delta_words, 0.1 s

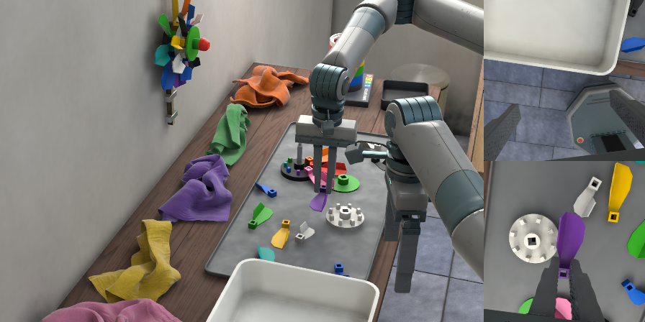R 185 974 1541, 0 100 0, -97 1 23, 15. L 258 821 1074, 0 100 0, 3 0 100, 128. Camera 1048, 0 51 86, 100 0 0

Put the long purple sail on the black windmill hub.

R left 30 down 4 away 69 tipaway 1 ccw 5 close 15 L right 0
